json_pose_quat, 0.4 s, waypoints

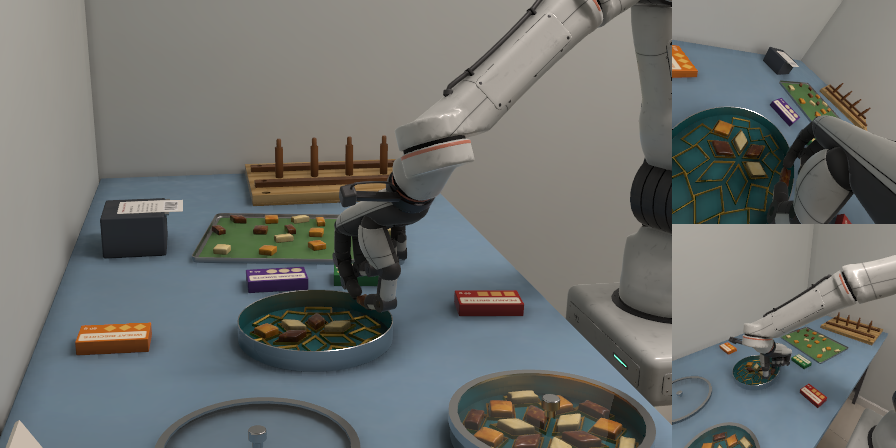R 557 51 35, 0 -1 -100, 31 -95 1, 14, tips 24 40 155, 25 89 157, 9 63 91, -14 59 82, -31 58 74. Base. Camera 777 1225 526, -14 -94 -30, -99 15 0
{"arm": {"position": [0.557, 0.051, 0.035], "rotation": [0.003, 0.987, 0.158, 0.001], "gripper": 0.014, "thumb": [0.024, 0.040, 0.155], "index": [0.025, 0.089, 0.157], "middle": [0.009, 0.063, 0.091], "ring": [-0.014, 0.059, 0.082], "little": [-0.031, 0.058, 0.074]}, "base": [0.000, 0.000, 0.000]}

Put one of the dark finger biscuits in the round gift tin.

{"arm": {"position": [0.558, 0.052, 0.029], "rotation": [0.000, 0.986, 0.167, 0.002], "gripper": 0.000, "thumb": [0.024, 0.043, 0.153], "index": [0.025, 0.085, 0.155], "ring": [-0.015, 0.060, 0.082], "little": [-0.029, 0.057, 0.075]}}
